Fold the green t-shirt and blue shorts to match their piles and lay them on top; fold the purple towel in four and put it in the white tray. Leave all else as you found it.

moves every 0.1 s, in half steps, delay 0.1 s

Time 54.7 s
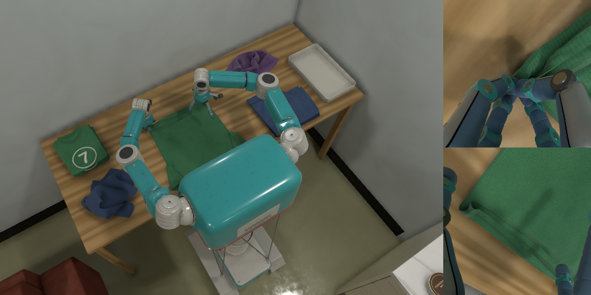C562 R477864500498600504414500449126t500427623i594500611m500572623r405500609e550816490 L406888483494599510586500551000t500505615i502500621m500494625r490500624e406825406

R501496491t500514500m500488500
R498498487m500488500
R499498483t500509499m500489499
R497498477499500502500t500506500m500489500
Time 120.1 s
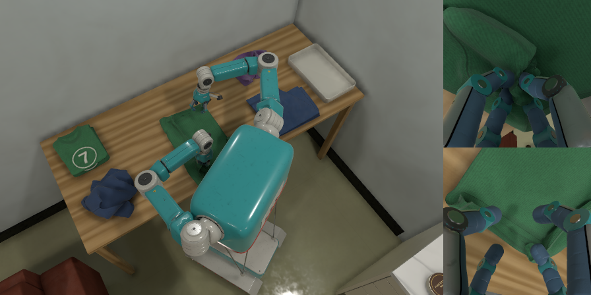C562 R473866497483598490416480450044t500472623i528500623m500529623r471500623e552814518 L480881428500600500586500551002t500508624i510500624m500492625r492500625e427829379

hold
hold
hold
hold
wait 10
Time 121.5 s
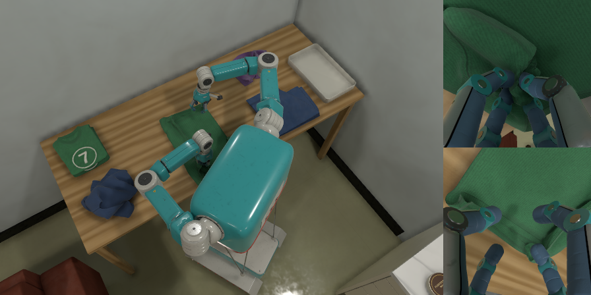C562 R473866497483598490416480450044t500472623i528500623m500529623r471500623e552814518 L480881428500600500586500551002t500508624i510500624m500492625r492500625e427829379

hold
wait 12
L499498498
L498500497
L497502495
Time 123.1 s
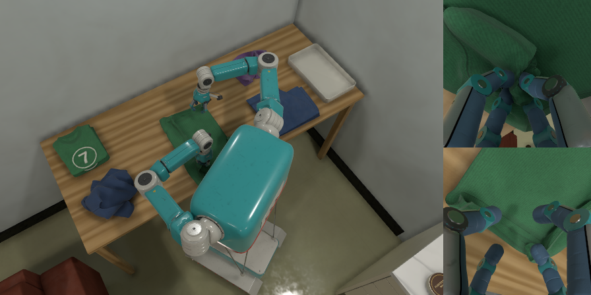C562 R473866498483598490416480450044t500472623i528500623m500529623r471500623e552814518 L480881428500600500586500551002t500508624i510500624m500492625r492500625e427829379

L494502494
L491504493
L490506492
L489506490
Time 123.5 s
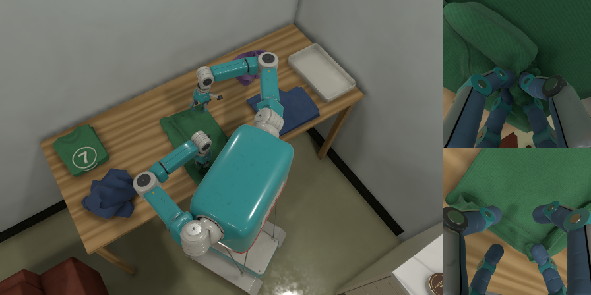C562 R473866497483598490416480450044t500472623i528500623m500529623r471500623e552814518 L479882427500600500586500551002t500508624i510500624m500492625r492500625e426829377

L489506490
L490504492
L490504492
L489506490
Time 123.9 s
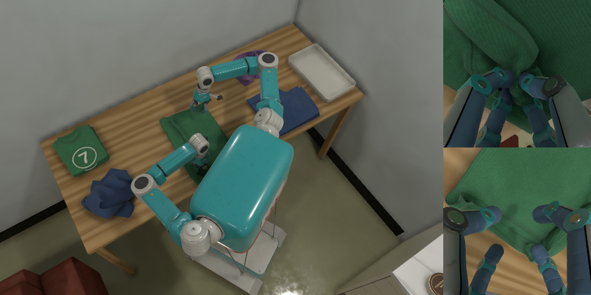C562 R473866497483598490416480450044t500472623i528500623m500529623r471500623e552814518 L476884425500600500586500551002t500508624i510500624m500492625r492500625e424830375

L488506491
L488504491
L490504492
L491504493e494510490
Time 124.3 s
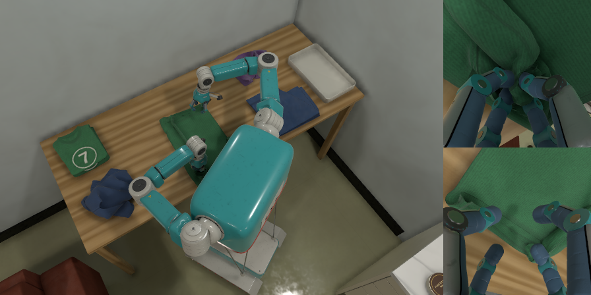C562 R473866498483598490416480450044t500472623i528500623m500529623r471500623e552814518 L474886423500600500586500551002t500508624i510500624m500492625r492500625e422831373

L491502493
L494500494
L495500496
hold
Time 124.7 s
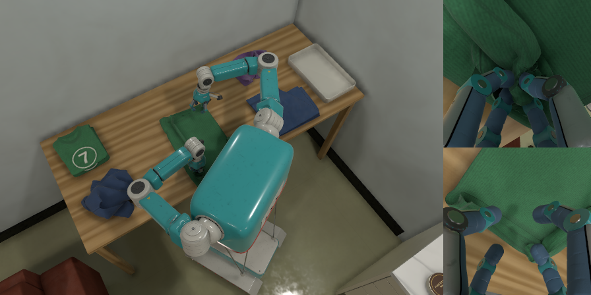C562 R473866497483598490416480450044t500472623i528500623m500529623r471500623e552815518 L472886422500600500586500551002t500508624i510500624m500492625r492500625e420832371

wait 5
L502498499
hold
hold
hold
hold
Lt500467470i457500454m500541451r546500449
Lt500480483i470500474m500529471r533500471
Lt500505496i499500494m500500492r506500491
Lt500519499i517500499m500480498r480500498
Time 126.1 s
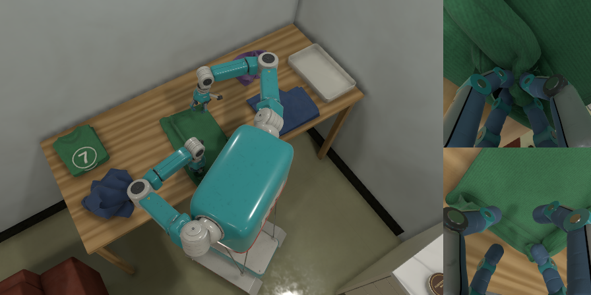C562 R473866497483598490416480450044t500472623i528500623m500529623r471500623e552815518 L472887422500600500586500551003t500509623i510500623m500492624r492500625e420832371

Lt500522501i520500501m500477500r477500499
Lt500519502i520500502m500479502r476500501
Lt500506501i509500501m500491501r489500501
Li502500500m500498500r498500500
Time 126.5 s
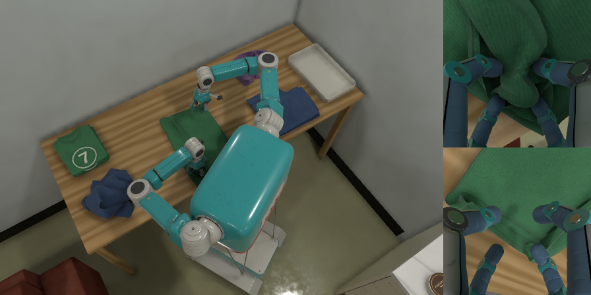C562 R473866497483598490416480450044t500472623i528500623m500529623r471500623e552815518 L472887422500600500586500551046t500531623i529500623m500471623r471500623e420832371

Lt500497499i496500499m500504499r504500499
Lt500492497i487500496m500513496r513500496
Lt500487495i481500493m500519493r519500493
Lt500501501i503500501m500497501r497500501
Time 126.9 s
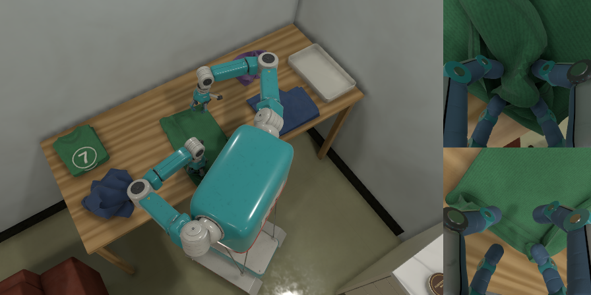C562 R473866497483598490416480450044t500472623i528500623m500529623r471500623e552815518 L472887422500600500586500551034t500525621i523500621m500478621r477500621e420832371

hold
Lm500488504r489500504
Lt500503501
hold
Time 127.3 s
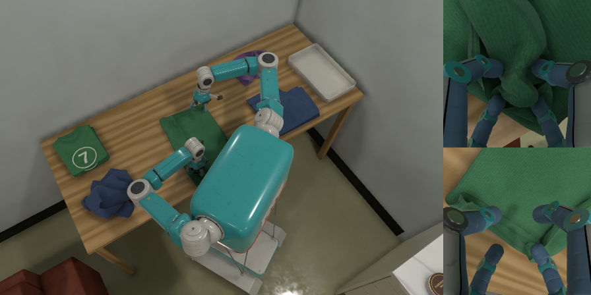C562 R473866497483598490416480450044t500472623i528500623m500529623r471500623e552815518 L472887422500600500586500551041t500528623i527500623m500473623r473500623e420832371

hold
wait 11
L502488499
L503478501
L503464501
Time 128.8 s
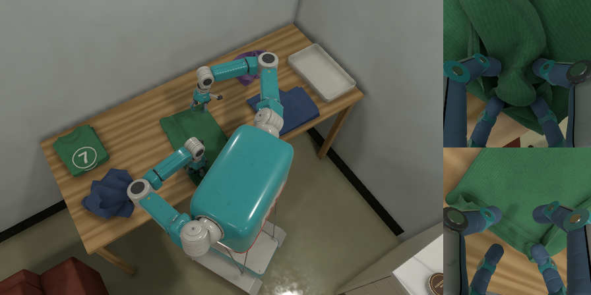C562 R473866497483598490416480450044t500472623i528500623m500529623r471500623e552815518 L472886422500600500586500551043t500528623i529500623m500472623r472500623e420832371

L503456501
L503454501
L499456503
L492462507
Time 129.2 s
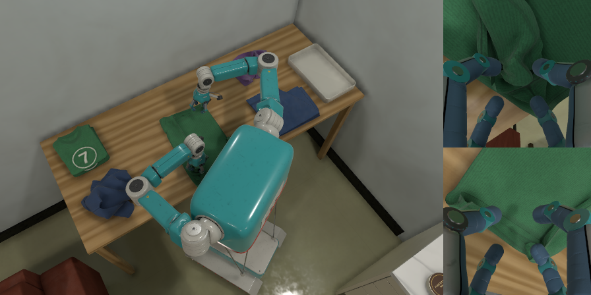C562 R473866497483598490416480450044t500472623i528500623m500529623r471500623e552815518 L472878423500600500586500551044t500528623i529500623m500471623r472500623e420828372

L485466514
L474470520
L465472528
L458476534
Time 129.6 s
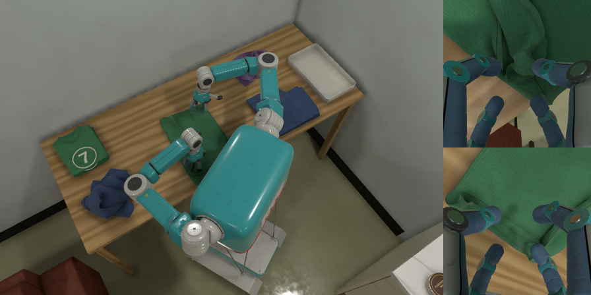C562 R473866497483598490416480450044t500472623i528500623m500529623r471500623e552815518 L469871425500600500586500551044t500528623i529500623m500471623r472500623e419823373

L453480539
L452484540
L454490536
L463494529
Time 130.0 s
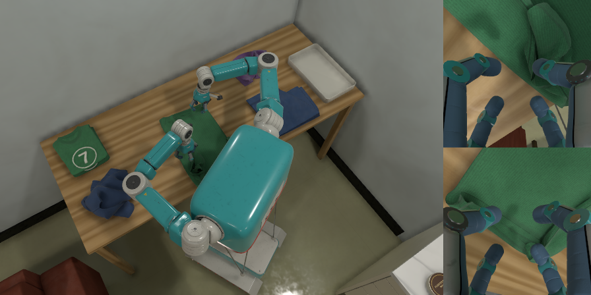C562 R473866498483598490416480450044t500472623i528500623m500529623r471500623e552815518 L459867434500600500586500551044t500528623i529500623m500471623r472500623e419819373

L474496520
L487496510
hold
L502498499
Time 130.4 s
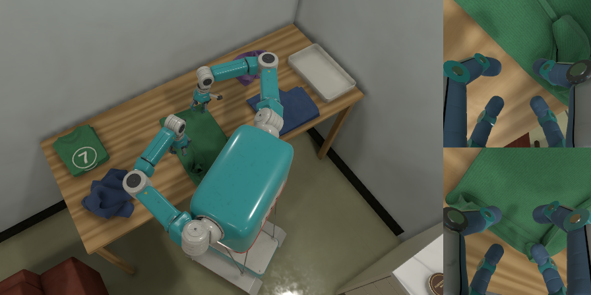C562 R473866498483598490416480450044t500472623i528500623m500529623r471500623e552815518 L452866439500600500586500551044t500528623i529500623m500471623r472500623e419818374

hold
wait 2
B500500498
B500500491
B500500481
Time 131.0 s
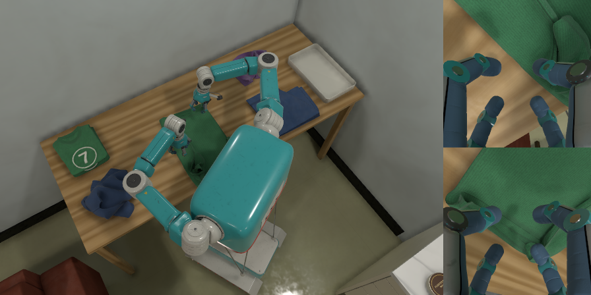C562 R473866498483598490416480450044t500472623i528500623m500529623r471500623e552815518 L453866439500600500586500551044t500528623i529500623m500471623r472500623e419818374

B500500470
R504496500 L504496500 B500499461
B500497452
R501498502 L501498502 B500496445
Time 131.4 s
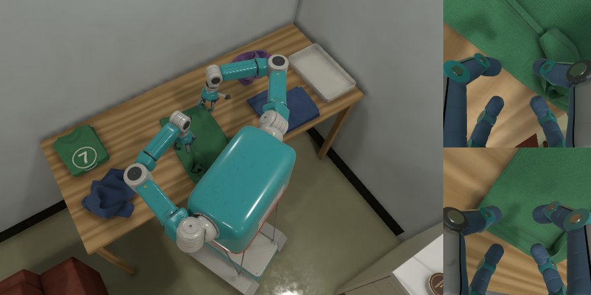C562 R485866501482598492411480458044t500472623i528500623m500529623r471500623e563814515 L459866444500600500590500543044t500528623i529500623m500471623r472500623e419818381

B500494438
R502498499 B500492433
R501498499 B500490429
L501498501 B500488427
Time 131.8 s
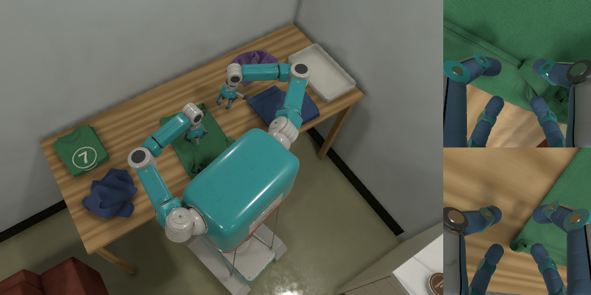C562 R508866504481598495405480476044t500472623i528500623m500529623r471500623e587814503 L472866453500600500597500524044t500528623i529500623m500471623r472500623e421818399

B499485426
B499482428
R500498500 B498479427
B498477427
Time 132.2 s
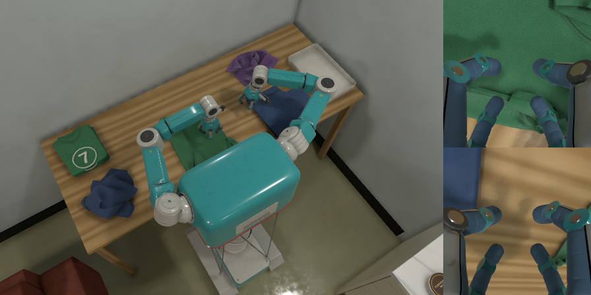C562 R537866502480598500402480499044t500472623i528500623m500529623r471500623e613814483 L490866462500600500600500501044t500528623i529500623m500471623r472500623e427818421

B498474430
L500498500 B499472429
B500469433
B501467439
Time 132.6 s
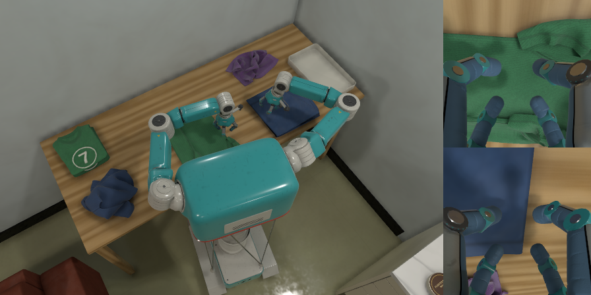C562 R561866495481598504404480520044t500472623i528500623m500529623r471500623e632814460 L507866465500600500598500480044t500528623i529500623m500471623r472500623e437818439

B502465447
B503463452
B504461461
B505459476
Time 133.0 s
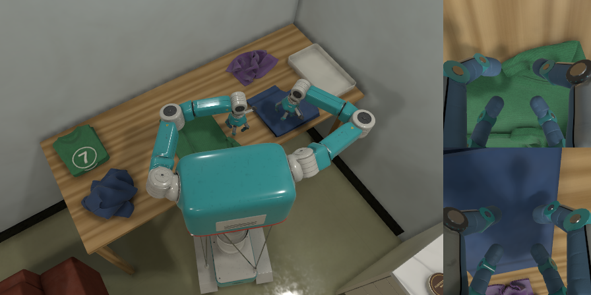C562 R579866486482598507408480535044t500472623i528500623m500529623r471500623e643814439 L520866465500600500593500464044t500528623i529500623m500471623r472500623e447818450

R498498502 B505458490
L498498500 B505457500
R498496498
hold
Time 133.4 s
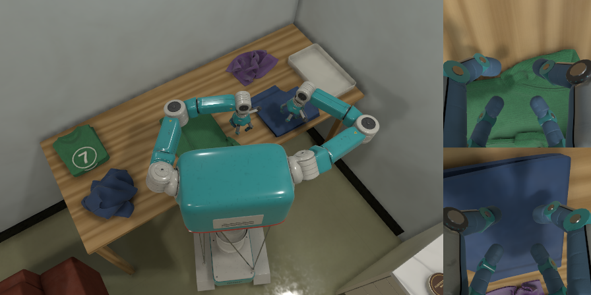C562 R583866485482598508410480539044t500472623i528500623m500529623r471500623e646814432 L523866466500600500592500461044t500528623i529500623m500471623r472500623e451818455

hold
hold
hold
hold
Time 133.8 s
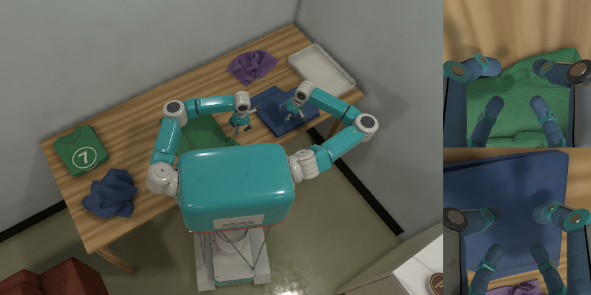C562 R581866485482598508409480538044t500472623i528500623m500529623r471500623e645814434 L522866466500600500592500462044t500528623i529500623m500471623r472500623e450818455

hold
R494498495500498500500 L496498504500498500500 B500500500
R487498491500494498500 L489498509500494500500
R480498484500490496500 L483500512502490500500
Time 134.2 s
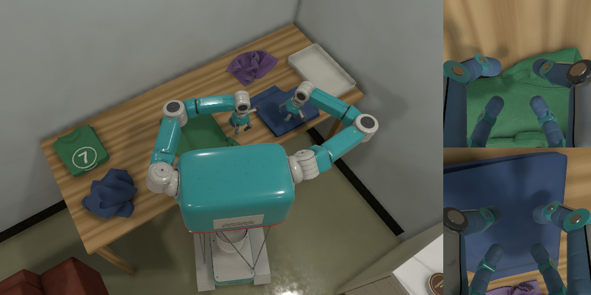C562 R582867484482598507409481538044t500472623i528500623m500529623r471500623e645815433 L522867467500600500592500462044t500528623i529500623m500471623r472500623e450818455

R461500484500484498500 L470502523502484500500
R451502483500480496500 L461504530500480498500
R451502471501478494500 L460502532500478498500
R448502464501478494500 L460502536502476498500
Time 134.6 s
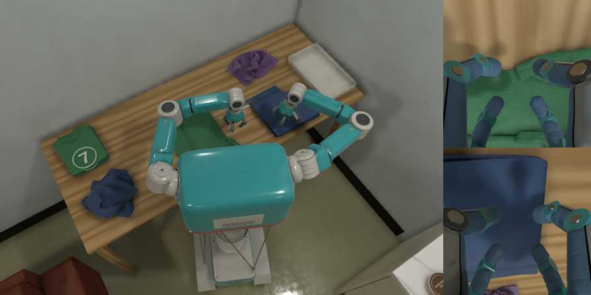C562 R572867481484599505405483525044t500472623i528500623m500529623r471500623e642817438 L515868472501600500597500475044t500528623i529500623m500471623r472500623e445818455

R444504464500476496500 L457506542502476498500
R441504465500474496500 L455508543502476498500
R441504465501474494500 L453506543502474500500
R439504465501474494500 L453502541502474500500
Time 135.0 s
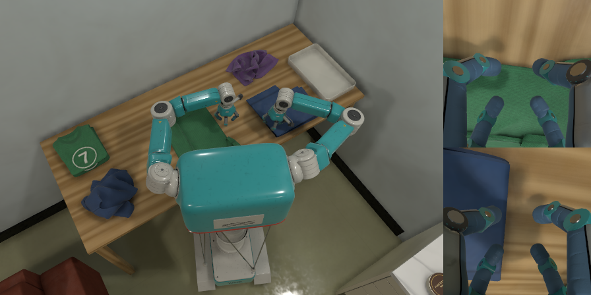C562 R560869474487599503401487507044t500472623i528500623m500529623r471500623e635821445 L505869482502600502600499493044t500528623i529500623m500471623r472500623e437819455

R439504465501474494500 L451504543502474498500
R439504465501474494500 L451506543502474498500
R439502465501474494500 L453506543502472500500
R440502463501474494500 L453504543502472500500
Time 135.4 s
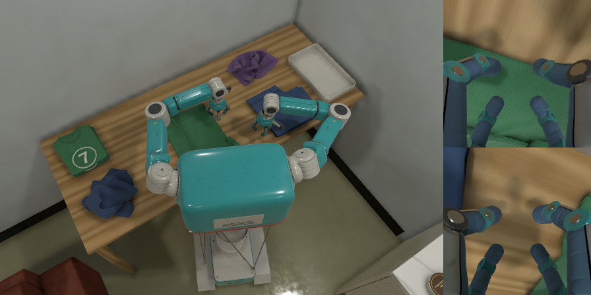C562 R547870467491600501401492487044t500472623i528500623m500529623r471500623e624824454 L495871492502600503599498513044t500528623i529500623m500471623r472500623e431819454

R440504463501474494500 L453504541502474498500
R437504465501474494500 L451504541502474498500
R439504465501474494500 L453504541502474498500
R443504468500474496500 L455504539502476498500
